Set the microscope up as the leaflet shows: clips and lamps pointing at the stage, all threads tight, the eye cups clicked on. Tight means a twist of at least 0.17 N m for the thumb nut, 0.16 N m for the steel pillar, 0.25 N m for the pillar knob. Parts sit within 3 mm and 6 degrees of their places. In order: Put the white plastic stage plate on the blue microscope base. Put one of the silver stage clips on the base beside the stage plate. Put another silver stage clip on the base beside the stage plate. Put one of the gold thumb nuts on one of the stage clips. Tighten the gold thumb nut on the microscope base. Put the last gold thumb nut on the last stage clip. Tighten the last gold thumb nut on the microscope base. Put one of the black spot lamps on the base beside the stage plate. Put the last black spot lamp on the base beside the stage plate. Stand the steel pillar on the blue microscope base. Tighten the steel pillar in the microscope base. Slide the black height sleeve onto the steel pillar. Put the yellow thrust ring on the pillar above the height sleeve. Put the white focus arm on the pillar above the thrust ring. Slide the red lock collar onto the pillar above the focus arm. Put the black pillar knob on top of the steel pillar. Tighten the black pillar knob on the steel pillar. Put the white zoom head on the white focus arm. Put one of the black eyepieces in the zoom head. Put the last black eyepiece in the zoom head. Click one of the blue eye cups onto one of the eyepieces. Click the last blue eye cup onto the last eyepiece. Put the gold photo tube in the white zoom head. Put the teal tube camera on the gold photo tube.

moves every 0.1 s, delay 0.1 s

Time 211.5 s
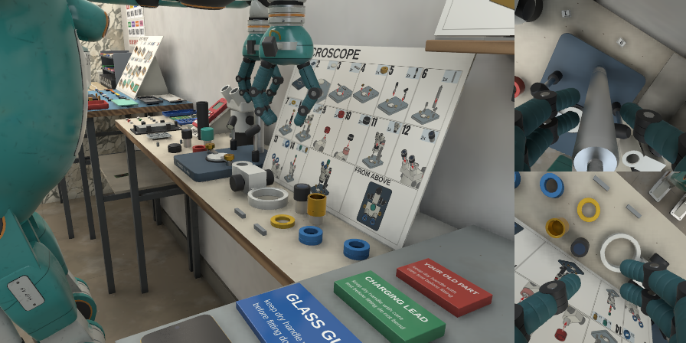C519 R512533427500600500406500534034t500474645i512525647m488525647e489483355 L501535505500600500588500452035t500526645i512475646m488474647e431472530

L500500501501443500500
L500500501501442500500
L500500501500443500500
L499500501500443500500
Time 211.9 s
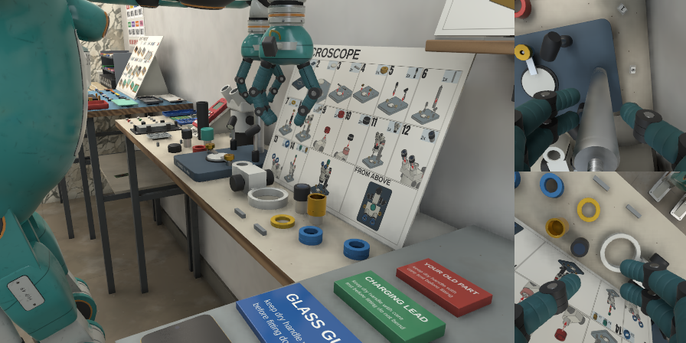C519 R512533427500600500406500534034t500474645i512525647m488525647e489483355 L501535505500600500593500537035t500526645i512475646m488474647e431472530

L499500501500443500500
L499500501500443500500
L499500501500443500500
L499500500501443500500
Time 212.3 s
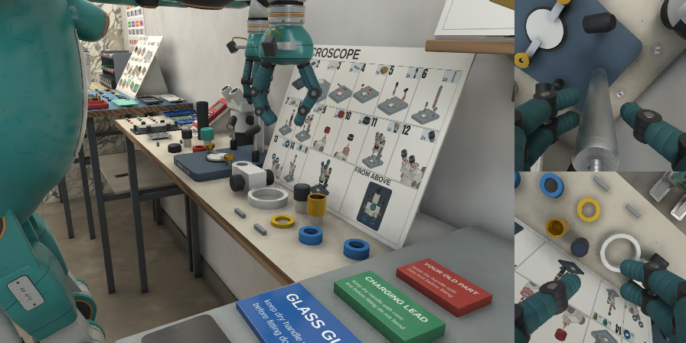C519 R512533427500600500406500534034t500474645i512525647m488525647e489483355 L501535506500600500531500595035t500526645i512475646m488474647e431472531

L499500500501447500500
L499499500500467500500
Lt500497500i500504500m500504500
Lt500496500m500505500
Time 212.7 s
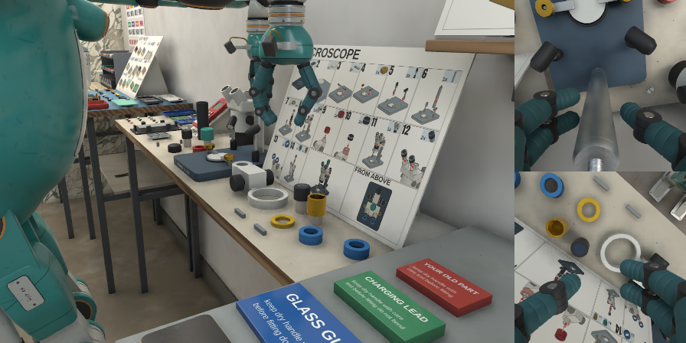C519 R512533427500600500406500534034t500474645i512525647m488525647e489483355 L500535506500600500470500595035t500526645i512475646m488474647e430472531

Li500504500m500505500
Lt500496501i500504500m500505500
Lt500496501i500504500m500505500
Lt500496500i500504500m500505500
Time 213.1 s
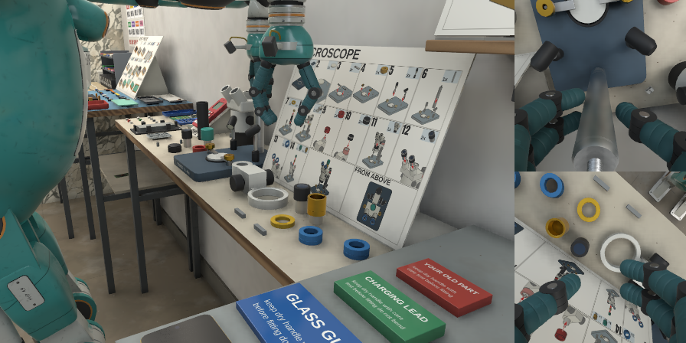C519 R512533427500600500406500534034t500474645i512525647m488525647e489483355 L500535506500600500470500595025t500522645i512479646m488480647e430472531

Lt500495500i500504500m500505500
Lt500495500i500504500m500500499
Lt500498500i500501500
Lt500493497i500505498m500507497
Lt500487494i500510496m500513496
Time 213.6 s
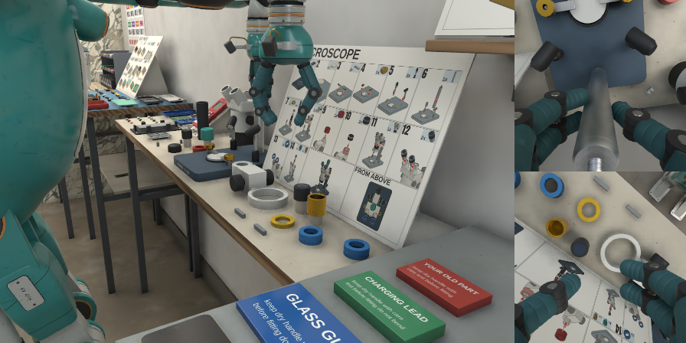C519 R512533427500600500406500534034t500474645i512525647m488525647e489483355 L500535506500600500470500595018t500517646i512482647m488482646e430472531

Lt500486494i500512496m500514496
L500500500500503500500
L500500500500524500500i500511496
L501500500500546500500
L501500500500555500500
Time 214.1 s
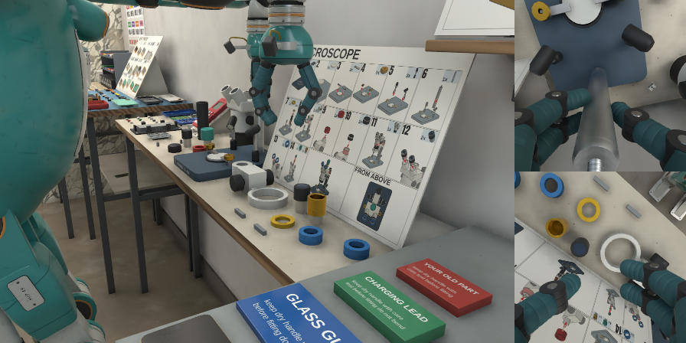C519 R512533427500600500406500534034t500474645i512525647m488525647e489483355 L501535506500600500486500599016t500516645i512484646m488484646e430472531

L501500500500557500500t500485494i500511496
L501500499500557500500t500483492i500513495m500514495
L501500499500557500500t500481491i500515494m500516494
L500500499500558500500
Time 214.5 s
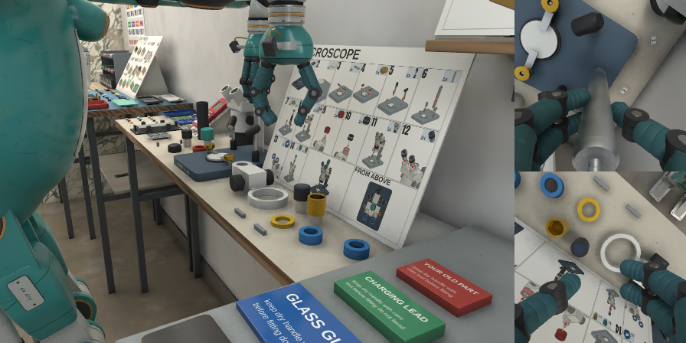C519 R512533427500600500406500534034t500474645i512525647m488525647e489483355 L501535506500600500565500576015t500516645i512484646m488484646e431472531

L500500499500558500500
L500500499500558500500
L500500498500558500500
L499500498500557500500
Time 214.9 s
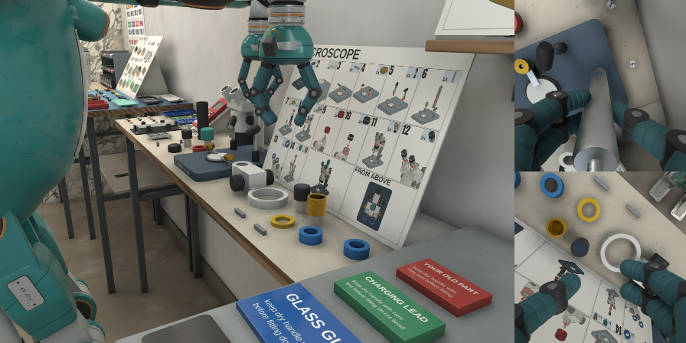C519 R512533427500600500406500534034t500474645i512525647m488525647e489483355 L501535505500600500600500498015t500516645i512484646m488484646e431472530

L499500499500557500500
L499500499499558500500
L499500499499557500500
L498500499500557500500
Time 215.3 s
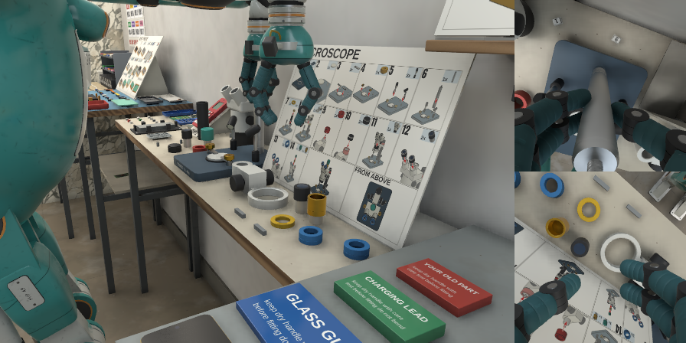C519 R512533427500600500406500534034t500474645i512525647m488525647e489483355 L501535505500600500563500422015t500516645i512484646m488484646e431472530

L498500499500557500500
L498500500500557500500
L498500500500557500500
L498500500500557500500
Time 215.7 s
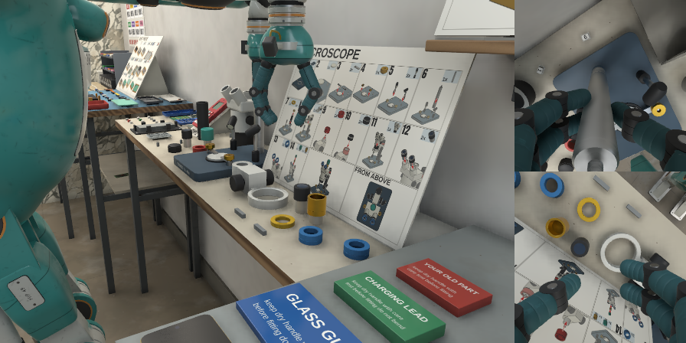C519 R512533427500600500406500534034t500474645i512525647m488525647e489483355 L501535504500600500481500402015t500516645i512484646m488484646e431471531

L498500501499558501500
L499500501499557501500
L499500501500557500500
L499500501500557500500
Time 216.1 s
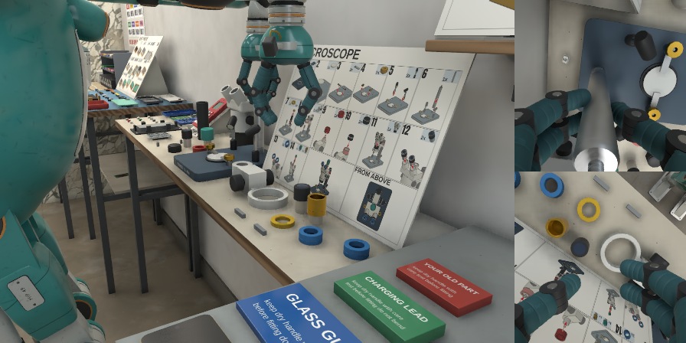C519 R512533427500600500406500534034t500474645i512525647m488525647e489483355 L500535505499600500412500452015t500516645i512484646m488484646e431471531

L499500501500553500500
L499500501500533500500
hold
Lt500483492i500514495m500514495
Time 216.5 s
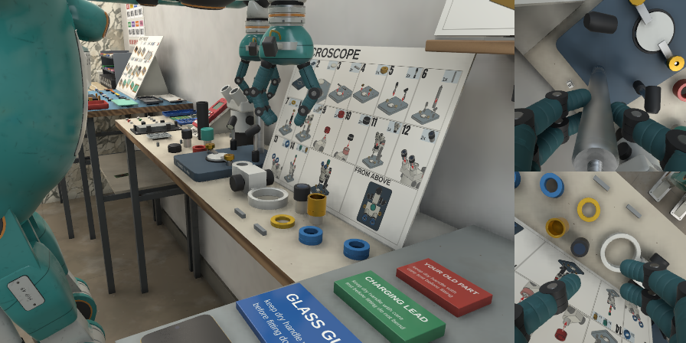C519 R512533427500600500406500534034t500474645i512525647m488525647e489483355 L500535505500600501402500521015t500516645i512484646m488484646e430471532

L500500500500500501500t500481491i500515494m500516495
hold
Lt500483492i500513495m500514495
Lt500489495i500508497m500509497
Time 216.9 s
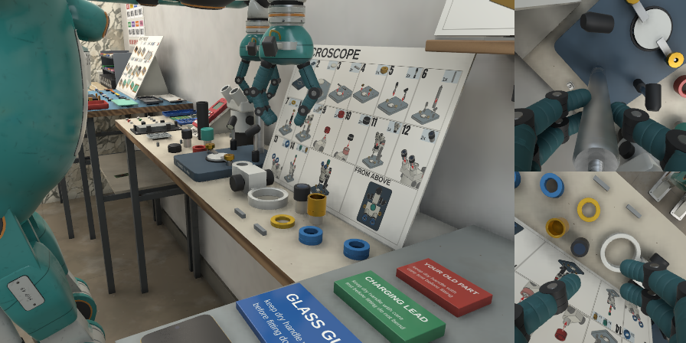C519 R512533427500600500406500534034t500474645i512525647m488525647e489483355 L500535505500600501403500523016t500516645i512484646m488484647e431471531

Lt500496499i500503499m500503499
Lt500501500i500499500m500499500
Lt500502500i500498500m500498500
Lt500503500i500497500m500497500
Lt500504500i500496500m500496500
Lt500507500i500492500m500492500
Lt500506500i500494500
Lt500505500m500496500
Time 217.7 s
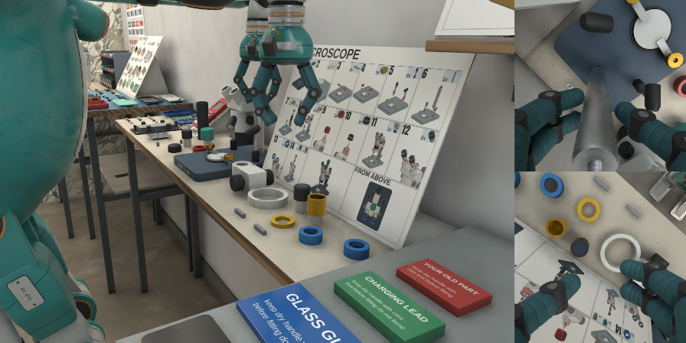C519 R512533427500600500406500534034t500474645i512525647m488525647e489483355 L500535505499600501403499522029t500523645i512477646m488477647e431471531

hold
L500500500500496500500
L500500500500476500500
L500500499500454499500
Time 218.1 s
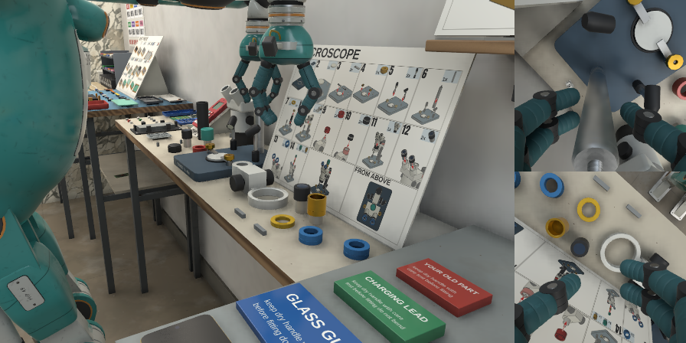C519 R512533427500600500406500534034t500474645i512525647m488525647e489483355 L500535505499600501401499515035t500526645i512474646m488474647e431471531

L500500499500445499500
L500500499500443500500
L501500499500443500500
L501500499500443500500e501504498
